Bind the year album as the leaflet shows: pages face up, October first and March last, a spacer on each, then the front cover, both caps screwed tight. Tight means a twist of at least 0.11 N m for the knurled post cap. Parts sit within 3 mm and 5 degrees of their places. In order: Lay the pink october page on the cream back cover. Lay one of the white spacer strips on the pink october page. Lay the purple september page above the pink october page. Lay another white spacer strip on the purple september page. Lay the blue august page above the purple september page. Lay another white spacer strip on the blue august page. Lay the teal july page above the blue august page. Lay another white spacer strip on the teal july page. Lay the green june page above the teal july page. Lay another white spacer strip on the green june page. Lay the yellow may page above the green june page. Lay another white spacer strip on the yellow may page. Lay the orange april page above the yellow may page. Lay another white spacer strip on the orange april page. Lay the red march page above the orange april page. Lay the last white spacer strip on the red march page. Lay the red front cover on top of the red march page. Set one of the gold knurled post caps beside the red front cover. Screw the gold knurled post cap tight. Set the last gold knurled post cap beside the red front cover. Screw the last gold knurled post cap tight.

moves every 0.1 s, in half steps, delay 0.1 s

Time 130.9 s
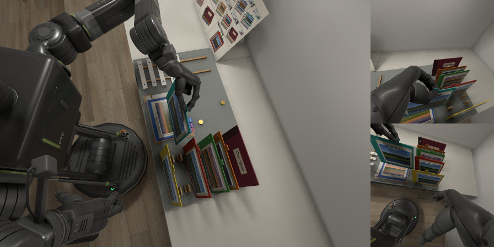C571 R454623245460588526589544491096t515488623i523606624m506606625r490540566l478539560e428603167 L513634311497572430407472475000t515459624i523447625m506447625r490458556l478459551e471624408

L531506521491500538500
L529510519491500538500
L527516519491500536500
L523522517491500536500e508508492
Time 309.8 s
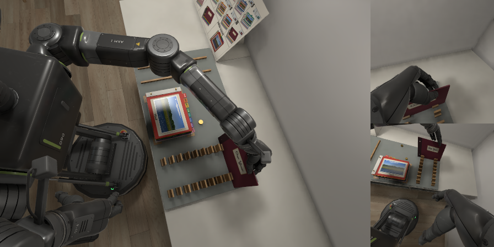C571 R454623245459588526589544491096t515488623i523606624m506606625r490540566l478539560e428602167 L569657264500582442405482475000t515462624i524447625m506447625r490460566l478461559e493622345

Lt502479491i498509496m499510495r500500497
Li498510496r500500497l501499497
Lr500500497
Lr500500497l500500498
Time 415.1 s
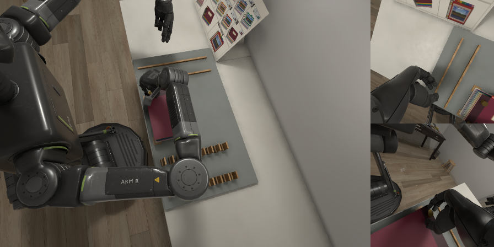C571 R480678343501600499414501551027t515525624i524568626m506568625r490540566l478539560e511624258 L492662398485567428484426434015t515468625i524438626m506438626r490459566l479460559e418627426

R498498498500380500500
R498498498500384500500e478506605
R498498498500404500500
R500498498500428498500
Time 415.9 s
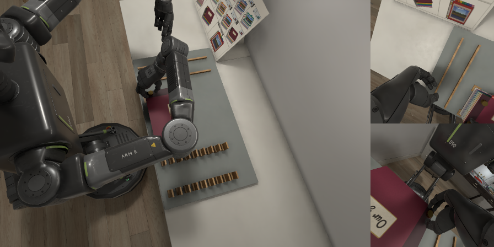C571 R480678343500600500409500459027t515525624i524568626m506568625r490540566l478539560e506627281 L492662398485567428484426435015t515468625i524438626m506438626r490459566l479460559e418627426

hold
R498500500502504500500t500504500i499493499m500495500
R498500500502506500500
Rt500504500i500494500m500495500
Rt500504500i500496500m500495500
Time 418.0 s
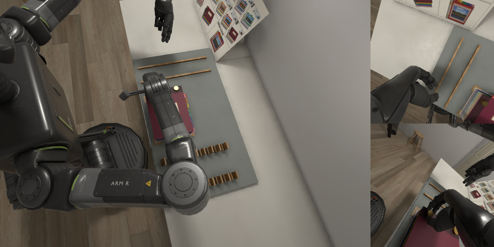C571 R480678343500600499486501599011t514533624i524558625m506558624r490541557l478541552e508605249 L492662398485567428484426435015t515468625i524438626m506438626r490459566l479460559e418628426

R500498498500574500500e513562514
R500496500500584500500t504512496i498494498r500501499
R500498500500596500500
R500496500500606498500
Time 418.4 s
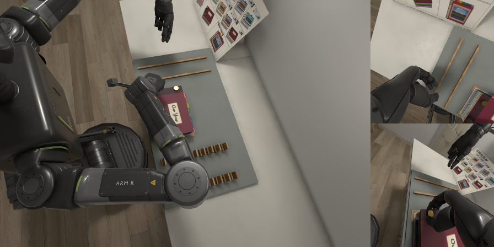C571 R480678343499600499540501591011t514533624i524559625m506559625r490542556l478542551e510614256 L492662398485567428484426435015t515468625i524438626m506438626r490459566l479460559e418627426

R500496500500614498500e484500611
R500498500500620498500
R500498500500620500500e468500613
R498498498498618500500e456466606
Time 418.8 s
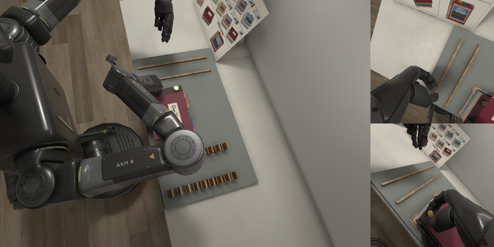C571 R480678343499600500594501535011t514532624i524558625m506558624r490542556l478542550e506615278 L492662398485567428484426435015t515468625i524438626m506438626r490459566l479460559e418627426

R498496498498618500500e446440596
R498496498498610498500
R500496498498588500500e482528545
R500496498498558502500e497552524
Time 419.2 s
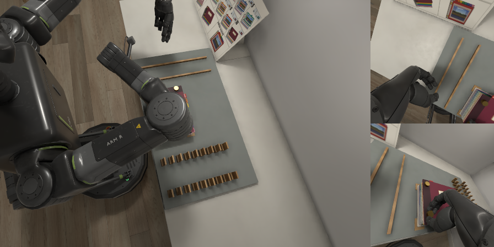C571 R480678343500600501591500459011t514533623i524558625m506559625r490542556l478542550e499611292 L492662398485567428484426435015t515468625i524438626m506438626r490459566l479460559e419628426

R500496498500530502500
hold
hold
R500498498498496500500t503510497i499495498m500497498
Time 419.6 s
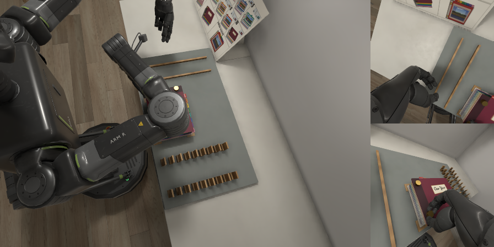C571 R480678343500600501582501442011t514533623i524558625m506559625r490542556l478542550e499615294 L492662398485567428484426435015t515468625i524438626m506438626r490459566l479460559e419627426

R500498498498494502500t501504499i500498499m500499499
Rt500499500i500501500m500501500
R500496498502496500500t500499500i500501500m500501500
R498496498502480500500t500498500i500502500m500502500e502484492
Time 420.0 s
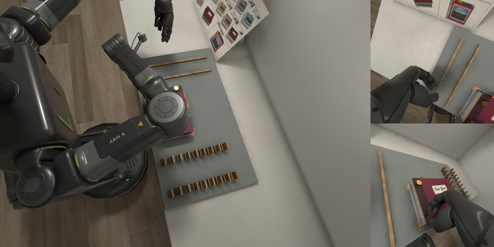C571 R480678343499600500583501445014t514531624i524559625m506560625r490542556l478542550e499614293 L492662398485567428484426435015t515468625i524438626m506438626r490459566l479460559e419627426

R498498496500456500500t500498500i500502500m500502500e503472484
R500498496500424500500t500495500i500506500m500506500r500500501l500500501
R500498496500398500500t501496500i500507500m500506500r500500503l500498504
R500498496500386500500r500499503l501497504e529472423
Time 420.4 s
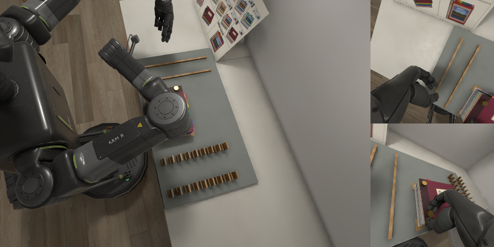C571 R480678343499600500598501480022t514527624i524564625m506565625r490542557l478542551e501609286 L492662398485567428484426435015t515468625i524438626m506438626r490459566l479460559e418627426

R498498498500382500500r500498507l501499503
R498498498500382500500m501501500
R498498498500384500500t500500501r500500504l500500502e530500387
R500498496502386502500r500500502
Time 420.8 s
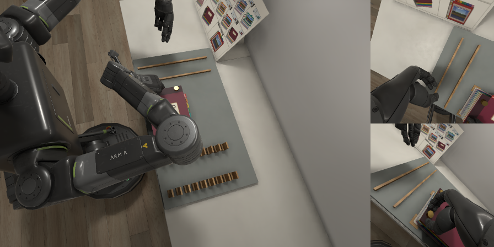C571 R480678343500600499581501559027t515526624i524568625m506568625r490540564l479540555e507607266 L492662398485567428484426435015t515468625i524438626m506438626r490459566l479460559e418627426

R498498496502388502500r500500502l500500502e510502402
R500498496502402502500l500500502
R500496498502416502500
R500498500500426502500l500500502
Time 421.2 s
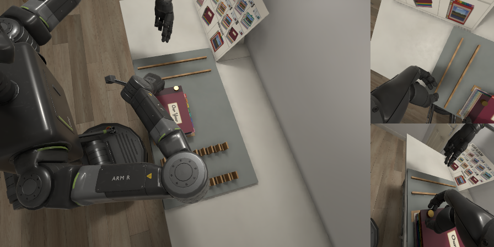C571 R480678343500600498520501598027t514526625i524568625m507568625r490540566l478540558e508606251 L492662398485567428484426435015t515468625i524438626m506438626r490459566l479460559e418627426

R500498500500430502500
R502496500502434500500l501500501
R502498500502436500500e512556496
R500498498502432500500
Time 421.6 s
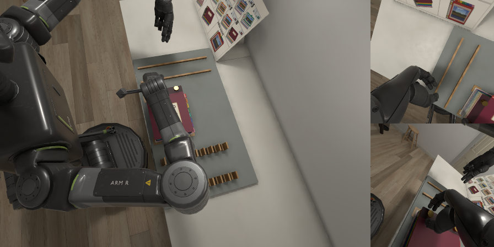C571 R480678343501600499472501596027t514526625i524568625m507568625r490540566l479540559e509609249 L492662398485567428484426435015t515468625i524438626m506438626r490459566l479460559e418627426

R498500496500422502500l500499500
R498496498500412500500
R498498500500400500500
R498498500500390500500e495538582
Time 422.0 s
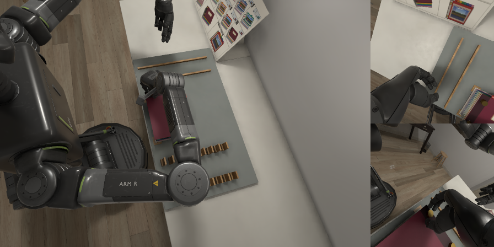C571 R480678343501600499425501566027t515526625i524568625m507568625r490540566l479539559e511623256 L492662398485567428484426435015t515468625i524438626m506438626r490459566l479460559e418627426

R498500498500384500500
R498498498500380500500e480510607
R498498498500392500500
R500498498500416498500
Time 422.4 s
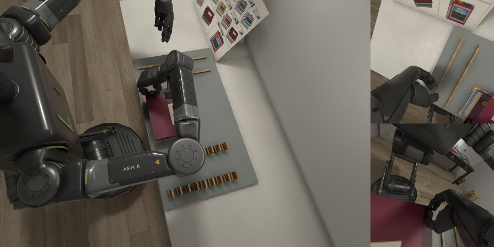C571 R480678343500600501400500491027t515526625i524568625m507568625r490540566l479539559e508627275 L492662398485567428484426435015t515468625i524438626m506438626r490459566l479460559e418628426

R500500498500446498500
R500498498500474498500
hold
R500498496
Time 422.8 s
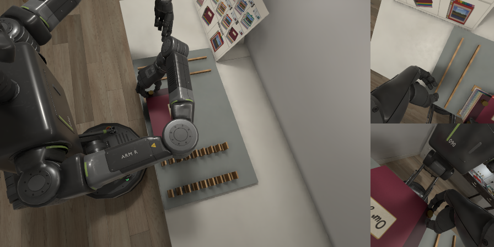C571 R480678343500600501409500459027t515526625i524568625m507568625r490540566l479539559e506627281 L492662398485567428484426435015t515468625i524438626m506438626r490459566l479460559e418627426

hold
Rt500504500i500497500m500498501
R500498496498504498500t500506500i500495500m500496501e500492498
R500498496498506498500i500495500m500495500
R500498496498506500500t500505500i500495500m500494500
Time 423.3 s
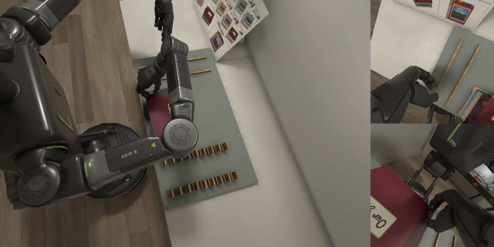C571 R480678343501600500408501461020t515530625i524564625m507565626r490540566l479539559e506626281 L492662398485567428484426435015t515468625i524438626m506438626r490459566l479460559e418627426

Rt500503500i500495500m500494500
Rt501500500i500495500m500495500
R498500498502504500500i500495500m500499499
R500500498502520500500t501504499i499499500m500498499
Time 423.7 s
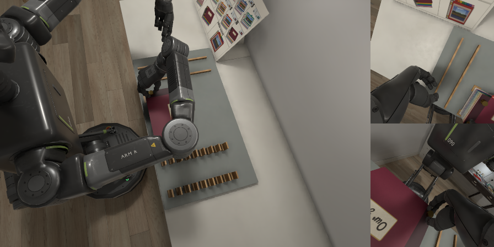C571 R480678343500600499407500462014t515531625i524559626m507561626r490540566l479539559e506626280 L492662398485567428484426435015t515468625i524438626m506438626r490459566l479460559e418627426

R502500498500542500500t500510497i499498499m500496498r500500499
R500498498500574500500t501514496i499496498m499493498r500500497l501500497e518498439
R500498498500602498500t501512497i499495498
R500498496500616498500r500500497e520484397
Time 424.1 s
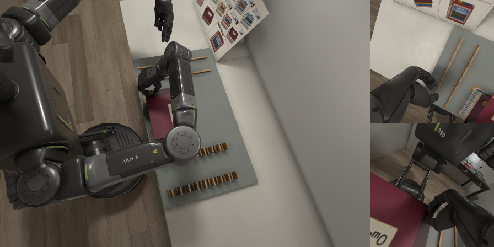C571 R480678343501600499400501500011t514533624i524558625m506560626r490540564l479539558e509626269 L492662398485567428484426435015t515468625i524438626m506438626r490459566l479460559e418627426

R500498496502616500500t502512497i498494498m500493497r500500497l501500497
R500498498502608500500t502513496i498493498m500492497e505462418
R500498498502598500500t502514495m500491496r500500497l500500498e498440436
R500498498502588500500i499492497r500500497l500500498
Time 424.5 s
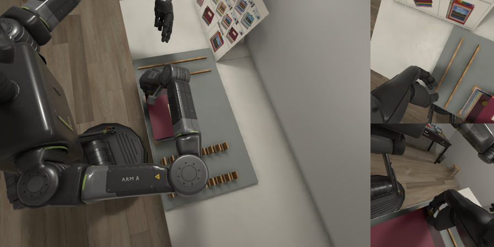C571 R480678343500600498429501570011t514534624i524559626m506560626r491540561l480539554e511618252 L492662398485567428484426435015t515468625i524438626m506438626r490459566l479460559e418627426

R500498498502578500500l500501498e489428474
R500498498500568500500
R500498498500564500500r499501498l500501499
R500498498500566500500e496486500
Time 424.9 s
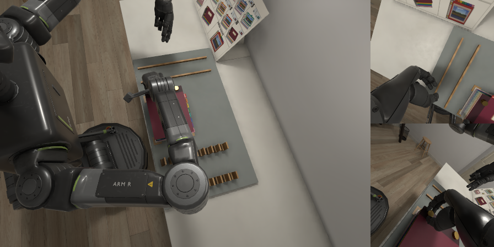C571 R480678343499600499474501597010t514534624i525558625m506560626r491540558l479540552e508604249 L492662398485567428484426435015t515468625i524438626m506438626r490459566l479460559e418627426

R500498498500568500500e508536502
R500498498500572500500t503514496r500502499l500501499e514560507
R502496498500580498500
R500498498500592498500
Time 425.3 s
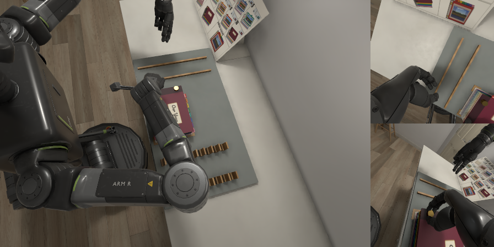C571 R480678343499600499523501597010t514534624i525558625m506560626r490542556l478541551e510612252 L492662398485567428484426435015t515468625i524438626m506438626r490459566l479460559e418627426

R500498498500604500500
R500498498502612500500
R500498498500616498500e480502613
R500498498498620498500e470500617
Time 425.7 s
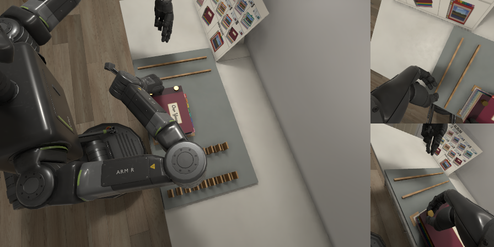C571 R480678343499600501582501557010t515533624i525558625m506559625r490542556l478541551e508614271 L492662398485567428484426435015t515468625i524438626m506438626r490459566l479460559e418627426

R500498498498620500500e456472612
R500498496498620500500t501516495m500494497l500501500e448448598
R500496496498612498500e453460578
R500496496498592500500e474508551
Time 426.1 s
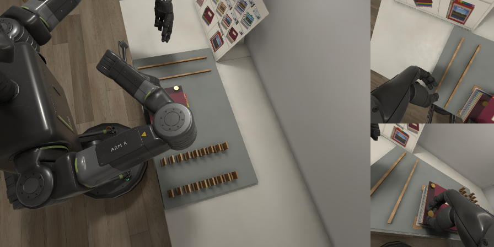C571 R480678343499600501598501478010t514533624i524557625m506559625r490542556l478542551e499607290 L492662398485567428484426435015t515468625i524438626m506438626r490459566l479460559e419627426

R500496496500564500500e495546526
R500498494500534500500
R500498496
hold
